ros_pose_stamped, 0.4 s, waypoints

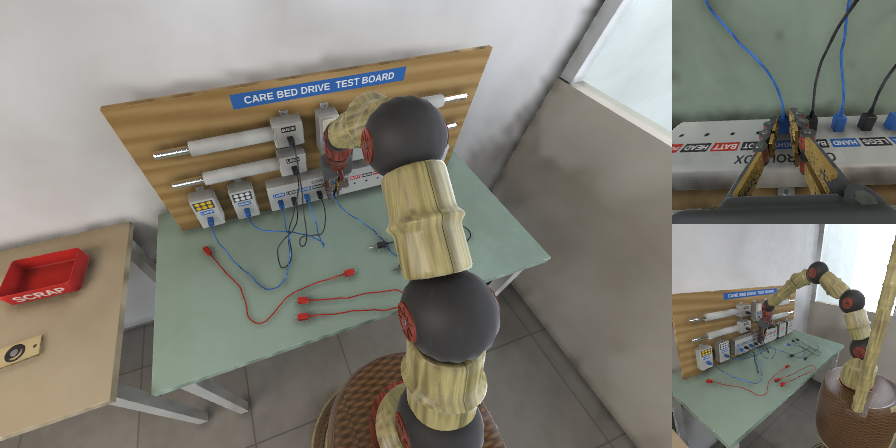R 736 -61 903, 23 0 -97, 0 100 0, 17. Base. Head -19 52. Camera 46 166 1648, 58 -20 -79, -32 -95 0
pose: {position: {x: 0.7359, y: -0.0613, z: 0.9027}, orientation: {x: 0.001, y: 0.993, z: -0.002, w: 0.115}}
gripper: {position: 0.0169}
base: {forward: 0.0000, left: 0.0000, turn_left: 0.000}
head: {pan: -0.331, tilt: 0.907}

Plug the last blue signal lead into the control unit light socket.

pose: {position: {x: 0.7366, y: -0.0613, z: 0.9042}, orientation: {x: 0.002, y: 0.993, z: -0.002, w: 0.119}}
gripper: {position: 0.0361}
base: {forward: -0.0004, left: 0.0000, turn_left: 0.000}
head: {pan: -0.332, tilt: 0.907}
